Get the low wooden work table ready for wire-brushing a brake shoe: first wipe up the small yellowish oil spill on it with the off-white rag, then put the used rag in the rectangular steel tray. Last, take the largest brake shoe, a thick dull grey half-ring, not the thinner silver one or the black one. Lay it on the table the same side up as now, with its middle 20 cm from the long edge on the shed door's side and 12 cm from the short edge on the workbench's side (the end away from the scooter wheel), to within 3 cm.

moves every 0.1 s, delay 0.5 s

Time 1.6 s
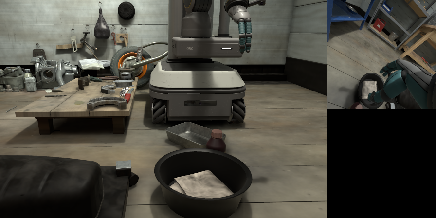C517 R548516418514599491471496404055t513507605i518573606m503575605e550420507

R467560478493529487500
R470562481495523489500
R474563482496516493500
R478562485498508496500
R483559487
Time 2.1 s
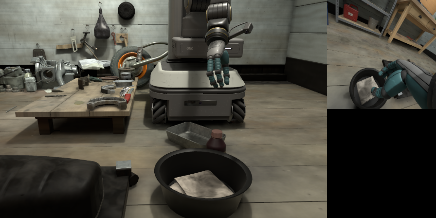C517 R533538407526593476436498423044t513513605i518569606m503570605e545437492

R487551490
R491541493
R495527496
hold
hold
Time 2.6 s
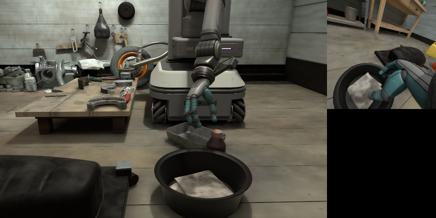C517 R523562400529589465420502440050t513508605i518570606m503571605e541461484

hold
hold
hold
hold
hold
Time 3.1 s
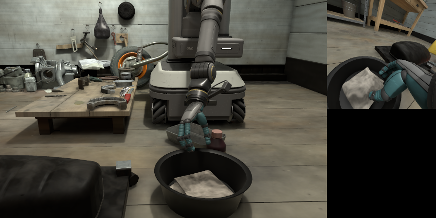C517 R520573399529589465420502439050t513508605i518570606m503571605e539473484

R499499499
hold
hold
R500499500
hold
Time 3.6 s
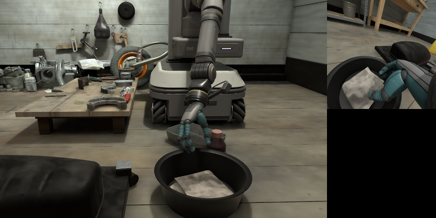C517 R520573399529589465421502439050t513508605i518570606m503571605e539473484

hold
hold
hold
Re491497500
Re486496500
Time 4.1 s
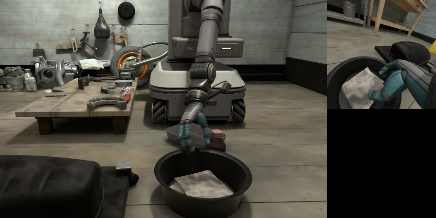C517 R520573398529589465421502439050t513508605i518570606m503571605e539473484

Re480497499
R500506500
R501517499499499501500e489518502
R502530498499498502500e496536504
R502541498498498503500
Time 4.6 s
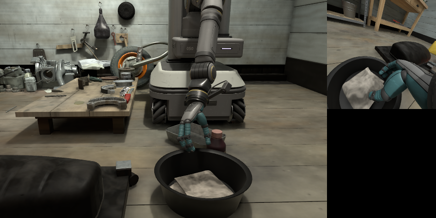C517 R520572398529589465421502439050t513508605i518570606m503571605e537473483

R501544498498498503500
R501543500
R504537501
R505529502499499500500
R502520502
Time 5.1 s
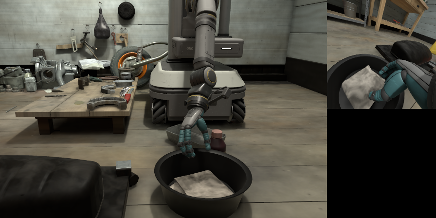C517 R521580398528589465421500438050t513508605i518570606m503571605e533480484

hold
hold
hold
hold
R499500500
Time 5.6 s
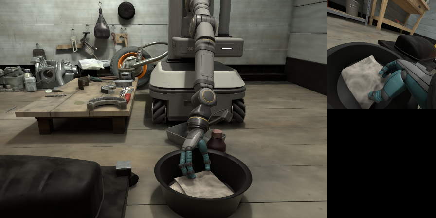C517 R522594398527589464422498437050t513508605i518570606m503571605e533502492

hold
hold
hold
hold
R501502501
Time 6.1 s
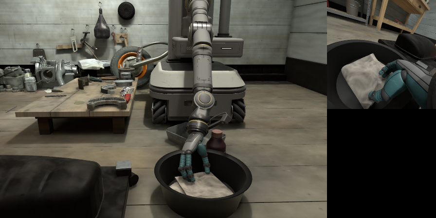C517 R521595398527589463422497437049t513508605i518570606m504570605e532505494

R501503501
Re500509505
R500502501
hold
hold
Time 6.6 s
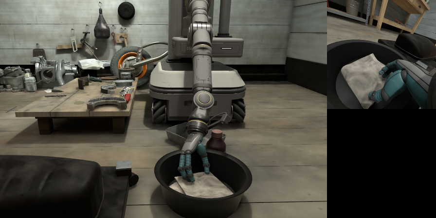C517 R521595398527589463422497437049t513508605i518570606m504570605e532505494

Rm499501501
hold
Rt500505500i500495500m500495500
hold
Ri500495500m500495500
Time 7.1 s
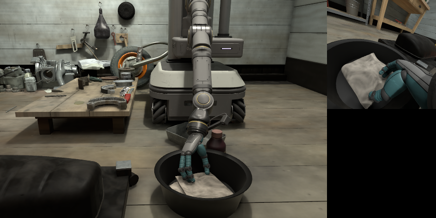C517 R521596399526589463422497437050t513508605i518570606m504571605e532507496

Rt499504500i500495500m500495500
Rt499504500i500494500m500495500
Rt500504500i500494500m500495500
Rt500504500i500494500m500495500
Rt500505500i500494500m499495500
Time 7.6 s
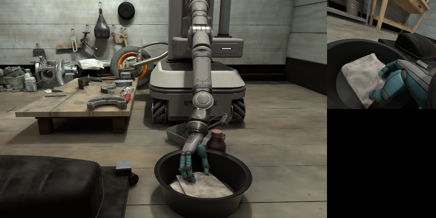C517 R521596399526589463422497437042t513512605i518566606m504567605e532507496

Rt500505500i500494500m499495500
Rt500505500i500494500m500495500
Rt500506500i500493500m500495500
Rt499506500i500493500m500495500
Rt499507499i500493499m500494499
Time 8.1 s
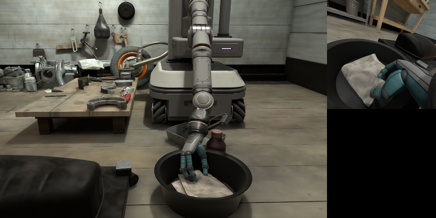C517 R521596399526589463422497437030t513516605i518557606m504561605e532507496

Rt499507499i500492499m500494500
Rt500508499i500492499m500494500
Rt500503500i500492499m500495500
Rt500503499i500494498m500493499
Ri499497499m500493499
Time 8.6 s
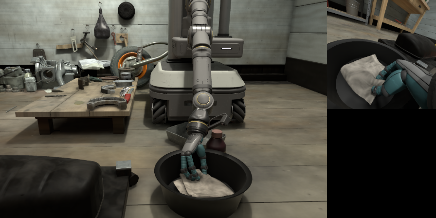C517 R521596399526589463422497437018t513521605i518549606m504555605e532507496

Rm500493499
Rm500493499
Rt500514497i499492497m500496498
Rt502530490i498481491m500492495
Rt505542480i497473484m501487492
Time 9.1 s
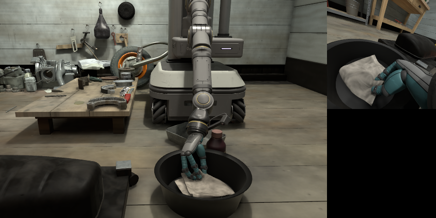C517 R521595399526589463422497437014t513519606i518543606m504549606e532507495

Rt506545476i496472482m501486492
hold
hold
R503496499t506544476m501486493e502488492
R502487497e510469481
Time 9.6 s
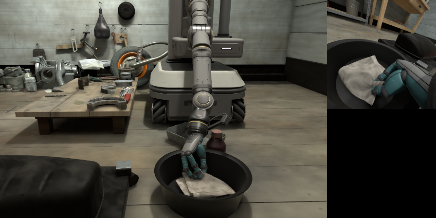C517 R521596399526589464422497437009t513521605i518540605m505546605e532507495

R500472496t506545476e517447471
R496458495t506545475i495472481m502486492e517434470
R493445495e509427473
R495436497t506545475e501420481
R496430500501501500500e499419487
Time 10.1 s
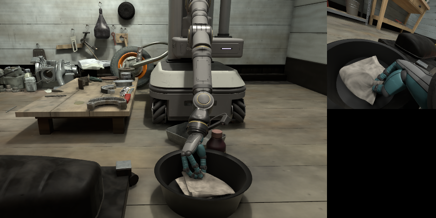C517 R522595398527589464422498437007t513522605i518540605m502544605e532504494

R493427504503503501500m501485492e505421495
R490427508505505502500e518428502
R485429512506506502500e533437509
R482433515506507502500
R480439515506507502500
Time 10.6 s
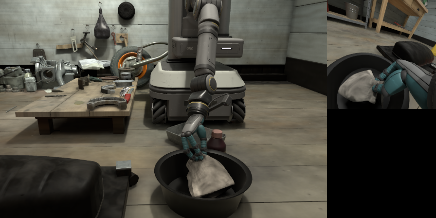C517 R520575396526589463422497437007t513523605i518540605m504544605e535477484

R483450513505507502500
R489467508e530490510
Re519498506
R498494501t507546475
hold
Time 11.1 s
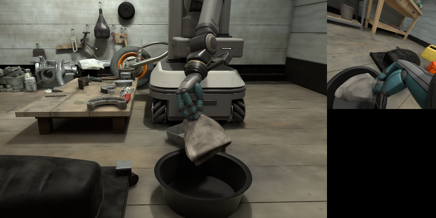C517 R515548401522592468418499443007t512523605i518540605m503544605e545453486

hold
hold
Ri495472481
hold
hold
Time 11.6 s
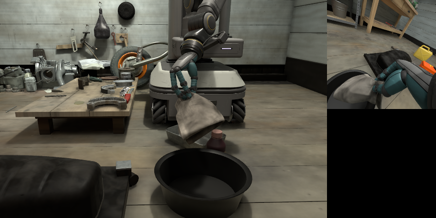C517 R512540403519593469416500446006t512523605i518540605m503544606e553450489

R500500501
hold
hold
hold
hold
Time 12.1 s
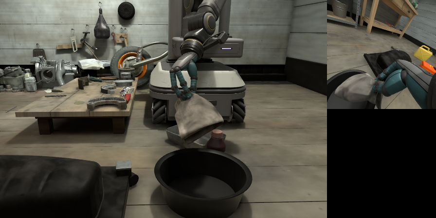C517 R512540403519593469416500446006t512523605i518541605m503544606e553450489

hold
hold
hold
R489497508501502500500
R476493518502504500500
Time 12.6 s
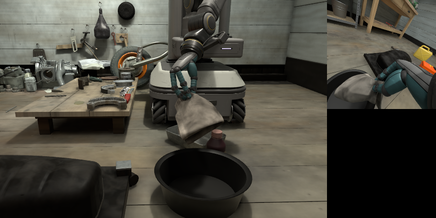C517 R512540403519593470416500446006t512523605i518541605m503544606e553450489

R462489529504506501500
R453486536505508501500
R447485540506509502500
R444484543506509502500
R442485544506509502500
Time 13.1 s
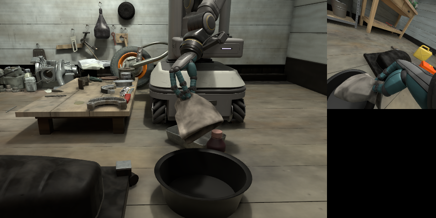C517 R510540405519593470415500447006t512523605i518541605m503544606e552448489

R442486544506509502500m502484490
R442488545507509502500
R442490545507509502500
R442492545507509502500
R441493545506510502500
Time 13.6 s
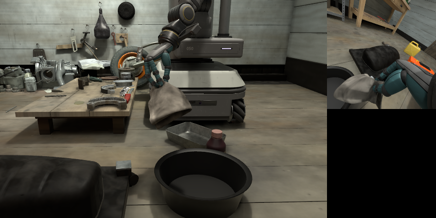C517 R490534420514596475410502457006t511523605i518541605m503544606e544438492

R441495545506510502500
R441496545506510502500
R441499544506509502500
R441500544506509502500e474509497
R441501544506509502500
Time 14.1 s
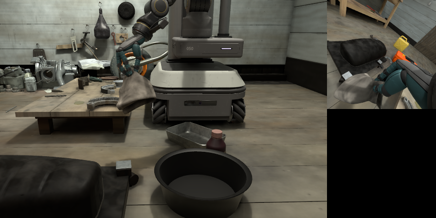C517 R468530438509598482405503468006t510523605i518540605m503544606e535434494

R442501545507509502500
R442502545506509502500
R442503545506509502500
R443508545506509502500
R445515545506509502500
